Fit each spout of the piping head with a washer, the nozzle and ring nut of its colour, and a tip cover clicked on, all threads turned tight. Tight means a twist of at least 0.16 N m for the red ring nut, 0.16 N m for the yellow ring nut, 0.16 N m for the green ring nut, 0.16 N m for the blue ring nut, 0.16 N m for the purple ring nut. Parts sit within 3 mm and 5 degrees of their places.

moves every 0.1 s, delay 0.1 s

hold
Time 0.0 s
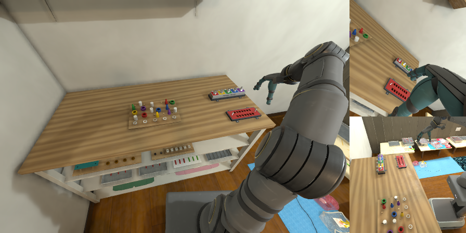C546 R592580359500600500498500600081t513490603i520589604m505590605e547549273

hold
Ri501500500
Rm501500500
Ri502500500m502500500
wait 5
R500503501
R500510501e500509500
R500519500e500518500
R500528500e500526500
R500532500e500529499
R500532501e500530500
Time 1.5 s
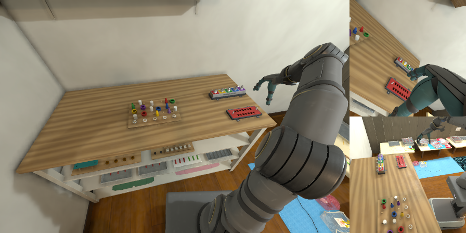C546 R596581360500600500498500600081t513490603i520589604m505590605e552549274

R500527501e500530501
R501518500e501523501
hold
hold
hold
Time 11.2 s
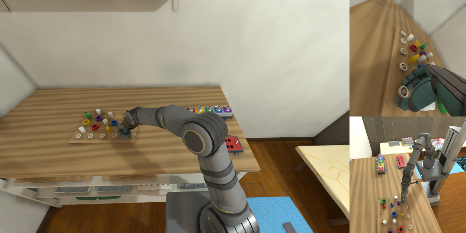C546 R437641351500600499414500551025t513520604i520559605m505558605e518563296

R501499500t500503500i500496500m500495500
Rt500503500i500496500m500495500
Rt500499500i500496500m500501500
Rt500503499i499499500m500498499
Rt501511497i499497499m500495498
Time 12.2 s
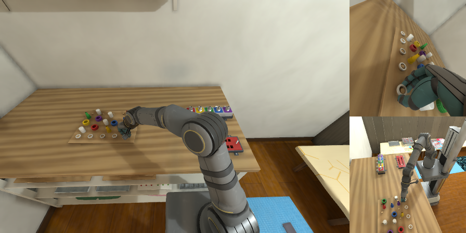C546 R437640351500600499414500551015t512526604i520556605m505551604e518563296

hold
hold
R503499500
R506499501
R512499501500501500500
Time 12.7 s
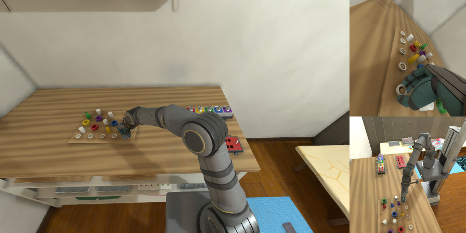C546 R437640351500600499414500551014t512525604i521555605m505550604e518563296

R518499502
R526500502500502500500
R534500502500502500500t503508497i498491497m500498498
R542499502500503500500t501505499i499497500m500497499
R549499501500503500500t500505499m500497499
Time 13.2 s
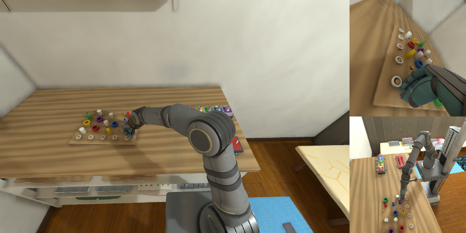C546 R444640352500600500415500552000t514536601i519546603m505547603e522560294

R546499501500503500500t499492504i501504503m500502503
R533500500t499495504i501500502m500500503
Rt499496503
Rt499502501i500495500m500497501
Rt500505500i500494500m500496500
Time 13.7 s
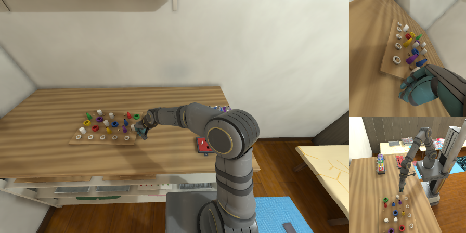C546 R458640352500600500416500555002t513532604i520548606m505546605e530556291

Rt500503499i500498499m500499499
Rt501509497i499496498m499496498
R501494500t501504498i499500499m500500499
R501487500t500493500i501508500m500508500
R501477500t500483501i501516501m500517501
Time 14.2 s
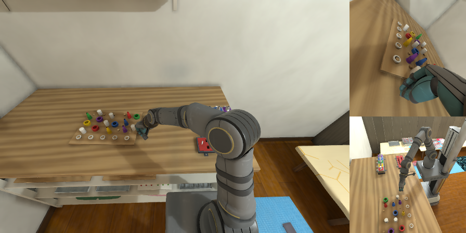C546 R459640352500600500416500555000t513537604i520544605m505543605e531556291

R501469500t500481501i501516500m500517501
R501468501i500512500
R501473500m500505500
R500481500
hold
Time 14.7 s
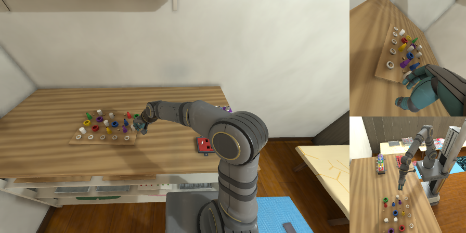C546 R459630352500600500416500555030t513518605i520561605m505561606e532554287

hold
hold
hold
R494499499500501500500
R485499497500502500500
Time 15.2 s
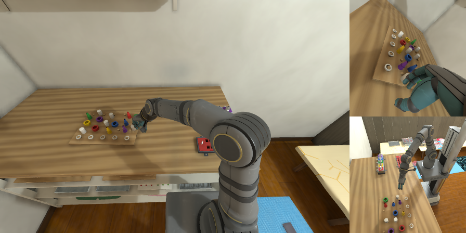C546 R458628352500600500416500555032t513517604i520562605m505561605e532554286

R472500494500503500500
R462500492500504500500
R457500491500505500500
R457500491500505500500
R464500492501505500500
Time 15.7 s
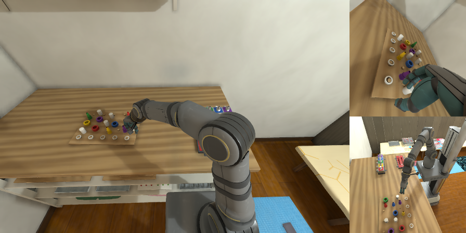C546 R447628349500600500419500559032t513517604i520562605m505561605e526555287

R473500494
R484499496
R492499498
hold
hold
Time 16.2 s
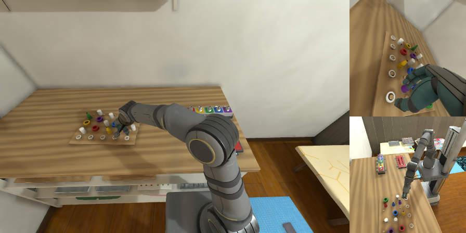C546 R438628347500600500421500562032t513517604i520562605m505561605e520557288

hold
hold
R501508501
R501517501
R502527500
R502531500
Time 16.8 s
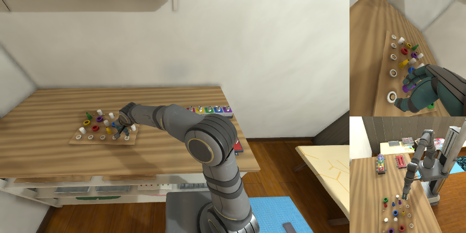C546 R438631348500600500421500562032t513517604i520562605m505561605e519558288

R502528500
R501522500
R501516500
R501511500
R501507500
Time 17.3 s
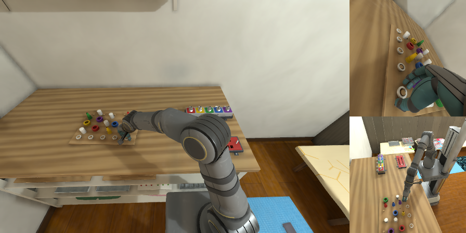C546 R438640347500600500421500562032t513517604i520562605m505561605e517560290

hold
R501502500
R501502500499500500500
hold
hold
hold
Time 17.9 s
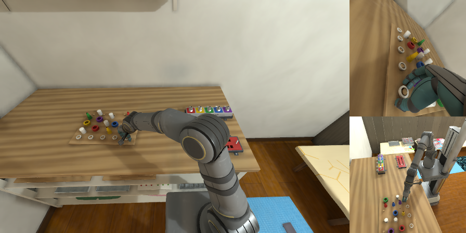C546 R438641348500600500421500562032t513517604i520562605m505561605e517560291

R501499500
R501497500t500503500i500498500m500498500
Rt500505500i500495500m500495500
Rt500505500
Rt500505500i500495500m500495500
Rt500504500i500495500m500495500
Rt500504500m500495500
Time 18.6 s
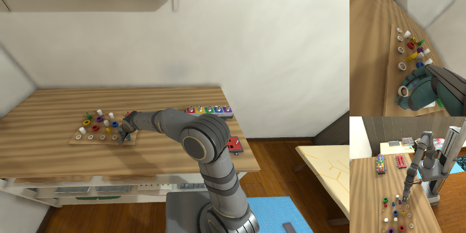C546 R438640347500600500421500562022t513522604i520557605m505557605e517560291

Rt500499500m500497500
Rt500508498i499497499m500497498
Rt501518494i498493497m500493496
Rt502525490i498490496m500490495
Rt502523492
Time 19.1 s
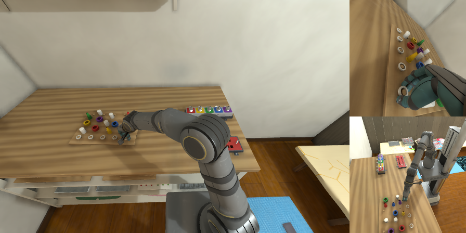C546 R438640347500600500421500562017t513524604i520554605m505554605e517560291

Rt502522492i499488497m499489496
hold
hold
hold
R503499501
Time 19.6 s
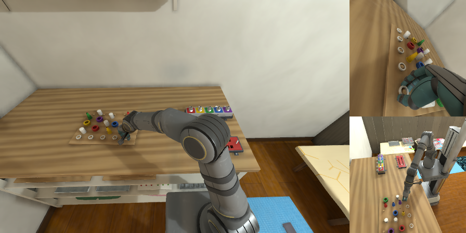C546 R438640347500600500421500562015t513526604i521553605m504554605e517560291

R506499501
R512499502
R518499502500501500500
R526500503
R533501504
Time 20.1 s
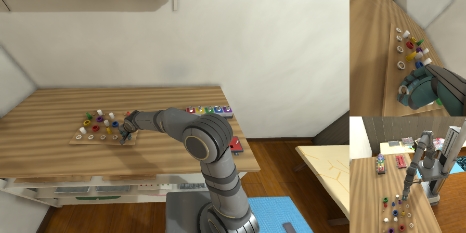C546 R440640348500600500421500562015t514526604i521554605m504554605e519559291

R541501504
R548501503500501500500
R555501502
R559500501
R561500500
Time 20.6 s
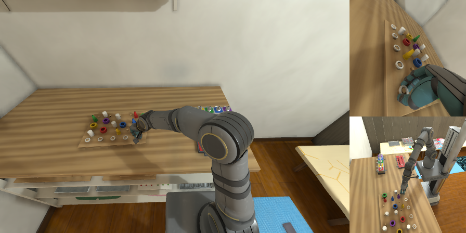C546 R455640349499600500422499563015t514526604i521554605m504554605e528555288

R562500499500501500500
R563501497
R563501495t500520492i497488495m501488494
R562501493499501499500
R560500492499502499500
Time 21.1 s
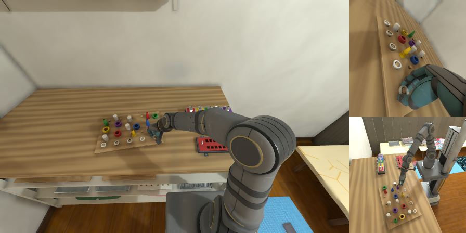C546 R477640348499600501423499563015t514526604i521554605m504554605e540551281

R555500492
R550501491
R543501492
R535501493
R527501495
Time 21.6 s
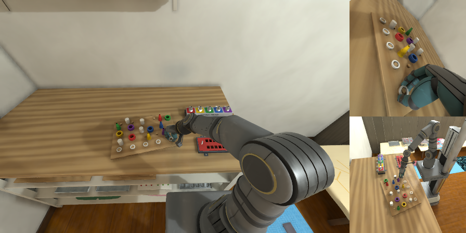C546 R497640345500600500424500565015t513526604i521553605m505554605e538548269

R520500497
hold
R508500500500501500500
hold
hold
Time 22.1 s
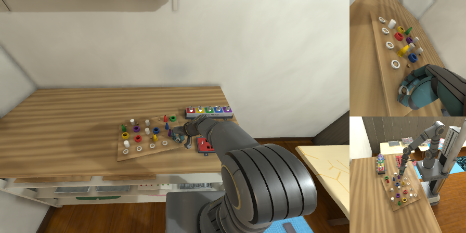C546 R505640343500600500424500565015t512526604i521553605m505554605e530549265

hold
hold
R500500499t502521492i497489497m500489495
R499498498
R499492498
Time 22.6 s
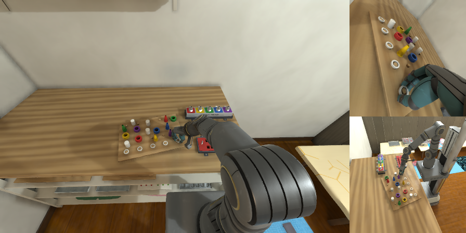C546 R505640343500600500424500565015t512526604i520553605m505554605e530549264

R500485501
R504478511500501500500
R509476523
R515478535500503500500
R520479545500504500500e574500535
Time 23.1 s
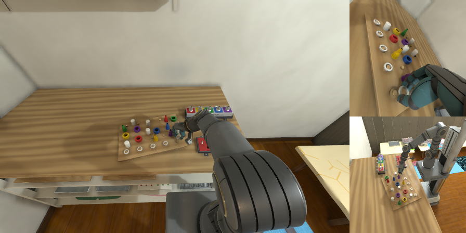C546 R506634346500600500425500566016t513525604i519554605m506554605e526549263

R523479554501505501500
R525481561502506501500
R527485565502506500500
R527488565501506500500
R527488564501506499500
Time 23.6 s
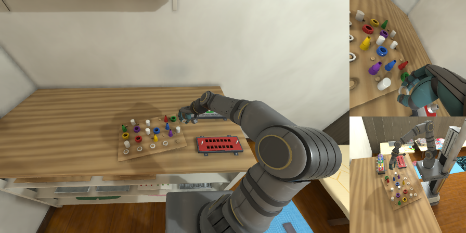C546 R514627367499600501429499570016t512525604i519554605m506554605e551551277

R527488562501506499500
R525490556501506499500
R522493549501505499500
R516498537501504500500
R511503525501503500500
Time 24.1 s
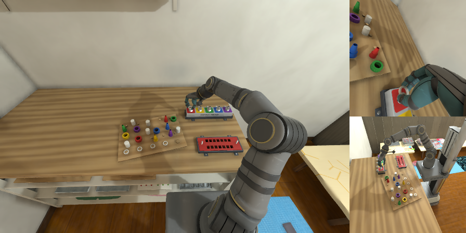C546 R524623388499600501434499575016t512525604i519554605m506554605e557560293

R506505514
hold
hold
hold
hold
R500500500t503518493i499490496m499490496
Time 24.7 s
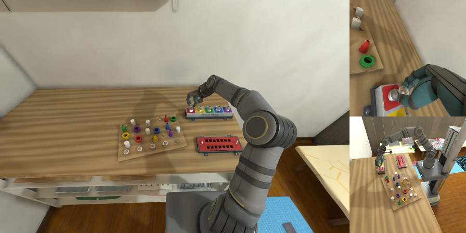C546 R526624393499600502436498577016t512525604i519554605m506554605e558564298

R500502500t503515495i499491497m499492497
R500505499t502513496i499492497m499493497
R500507499499500501500t501512497i499493498m500494498
R500507499t500511497i499494498
R500507500t500511497m500495498
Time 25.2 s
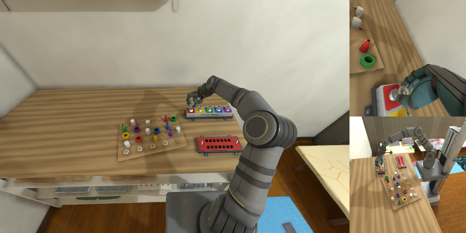C546 R526625393499600502436498577016t514525604i520554605m505553605e558564298

R500507500t500511497
R500507500t500510497i499495498
R500508500i499495499m500496499
R500508500
R501508500
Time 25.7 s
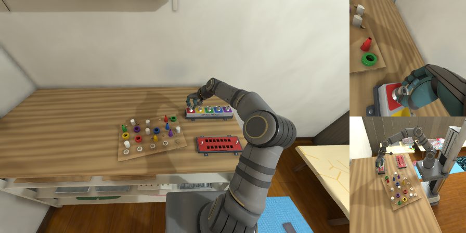C546 R525628393499600501436498577017t514524604i520554605m505553605e558565299

R501507500
R501507500t499509498
R500506500
hold
R500499500
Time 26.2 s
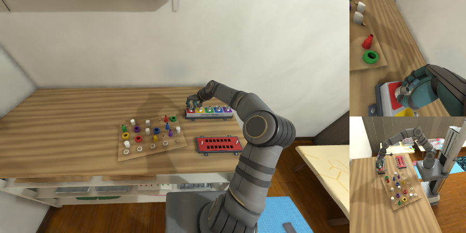C546 R525631393499600501436498577017t513525604i520554605m505554605e559566300

R501499500
hold
hold
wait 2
Rt500507498i499496499m501496499
Rt500503499i500498499m500499499
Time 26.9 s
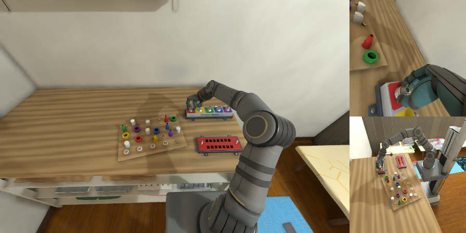C546 R526631393499600501436498577017t513524604i520554605m505554605e559566300

Rt500499500i500501500m500501500
R500500500t500499500i500501500
Rt500498500i500502500m500502500
Rt500498500i500502500m500502500
Rt500495500i500505500m500506500
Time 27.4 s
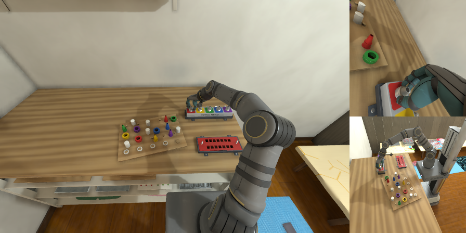C546 R526631393499600501436498577021t512522604i520556605m505556605e559566300

Rt500496500m500505500
hold
hold
R500499500
R500492500
R499485499m501499500
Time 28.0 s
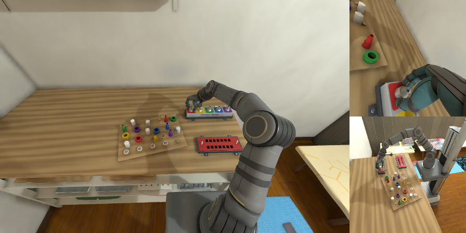C546 R525631393499600501436498577030t512518604i520560605m505561605e559565300

R489480496500502500500
R476480491500505500500
R457487485500509499500t500501500
R443495479500513499500
R434503476499515499500
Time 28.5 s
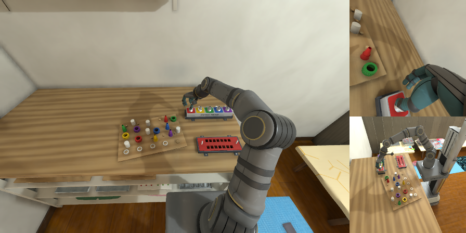C546 R518625390499600501440499580029t512518604i520560605m506560605e555562297

R432507475499516500500
R438507477499514500500
R446507480500512500500
R459505484500510500500
R470504489500507500500
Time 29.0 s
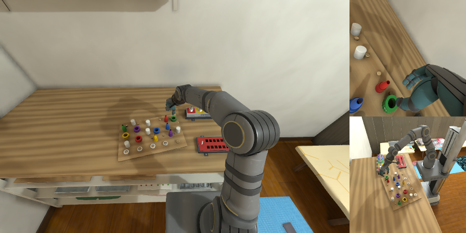C546 R494627382500600500456500590029t512519604i520560605m506560605e540556292

R482502493
R491501497500502500500
hold
hold
hold
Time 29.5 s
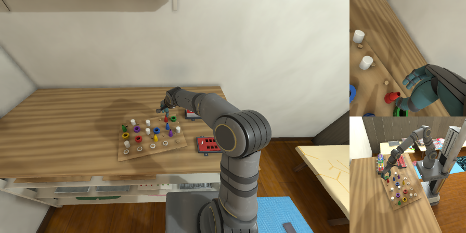C546 R488628380500600500461500592029t512519604i520560605m506560605e535556291

R501499500
R501500500
R501507499
R501515499
R501524499
R501528500
R501527500
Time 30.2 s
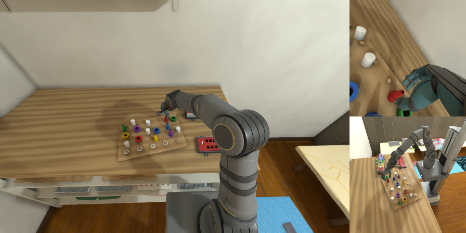C546 R488632379500600500461500592029t512519604i520560605m506560605e535556291

R501522500
R501513500
hold
hold
Rt500502500i500498500m500498500
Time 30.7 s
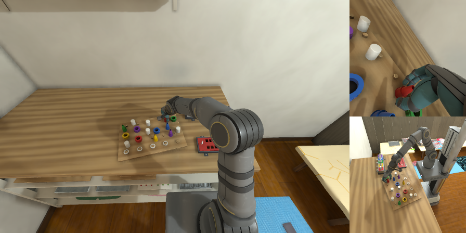C546 R488639379500600500461500592029t512519604i520560605m506560605e534558294

Rt500505500i500495500m500495500
hold
Rt500504500i500495500m500495500
Rt500504500i500495500m500495500
Rt500504500i500495500m500495500
Rt500504500i500495500m500494500
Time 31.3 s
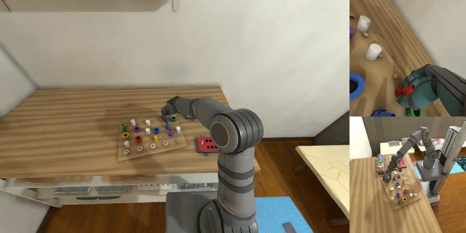C546 R488639379500600500461500592017t513524604i520554605m506554605e534558294

R500500500t500502499i500499499m500499499
Rt501508498i499497499m499497498
Rt501513496i499495498m499496497
Rt501514495m499494497
Ri499493498m500494498
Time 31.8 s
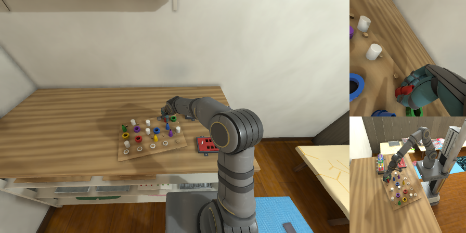C546 R488639379500600500461500592014t513525604i520552605m505552605e534558294

Rt501513496
Rt501512497
hold
hold
R501493500
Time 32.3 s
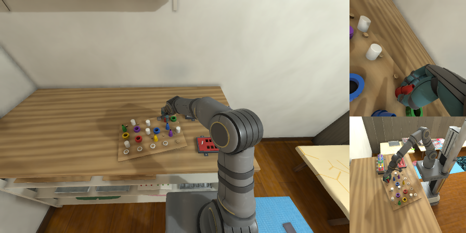C546 R488639379500600500461500592013t512526604i521552605m505552605e534558294

R503486501
R510478504
R520474507
R534473513501500501500
R546473517
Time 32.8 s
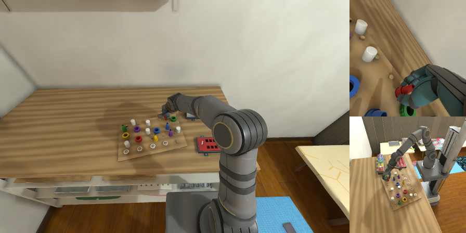C546 R490634380500600500461500592013t512526604i521552605m505552605e535557292

R555475520
R558477521
R559479521501501500500
R557481521
R552484519
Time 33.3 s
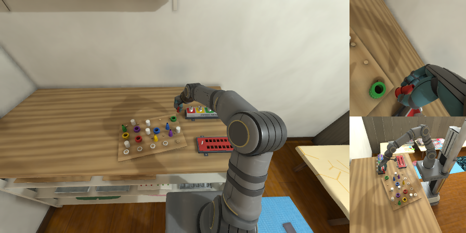C546 R509625387499600501461499592013t512526604i521552605m505552605e544556291

R545488516501500501500
R532496511
R521502507
R511504504501500500500
hold
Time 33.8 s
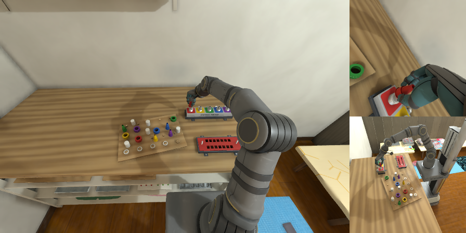C546 R525621392499600502461498592013t512526604i521552605m505552605e550558293

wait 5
R500500500
hold
hold
R500501500
R500502500
R500504500
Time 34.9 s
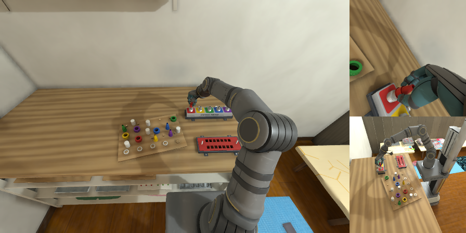C546 R526622393499600503461497592013t512526604i521552605m505552605e550558293

R500505500t502513496i498492498
R500507501
R501507501
R501508500
R501507500
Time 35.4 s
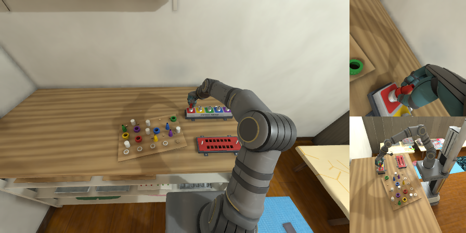C546 R526624393499600503461497592013t513526604i520552606m505552605e550559294

R500507500
R500507500
R500506500
hold
hold
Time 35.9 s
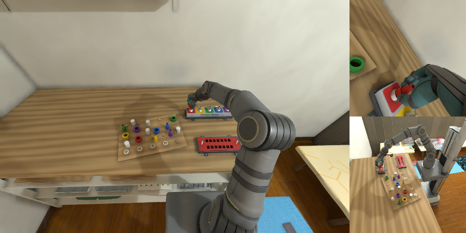C546 R526627393499600503461497592013t513526604i520552606m505552605e551559294

R500500500
hold
hold
R501500500
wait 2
Rt501508498i499495498m500496499
R500500500500499500500t500502500i500499500m500499500
Rt500499500i500501500m500501500
R500498500500498500500
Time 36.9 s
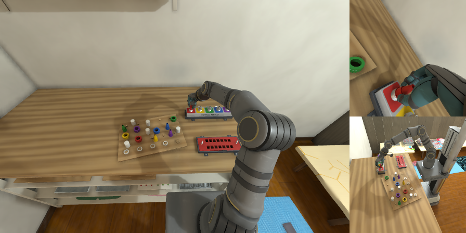C546 R526627393499600503461497592014t512526604i520553606m506552606e551559294

R501491500t500499500i500501500
R500483500t500499500i500501500m500501500
R497471498t500494500i500507500m500507500
R491465494500498500500t501487499i500511499m500513499
R476468484500492500500t500488500i500512500m500513500
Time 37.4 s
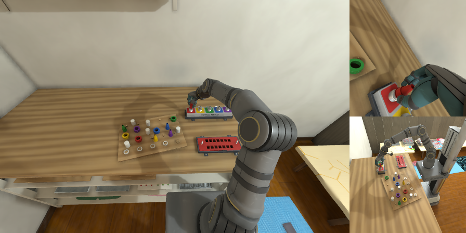C546 R526623393499600503459497591019t512523605i520555606m505555606e551559293

R461478474500485500500t500492500i500508500
R450492467499479500500
R443502463499476500500m500501500
R442509462499474499500
R441511461499474499500
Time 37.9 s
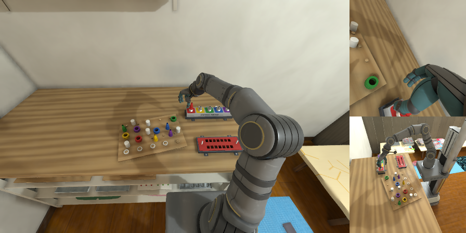C546 R512615384499600502444497583043t512512605i520567606m506567606e548555288

R442512461499474500500
R441512461499474500500
R442512461499474500500
R441512461499474500500
R441513461499475500500
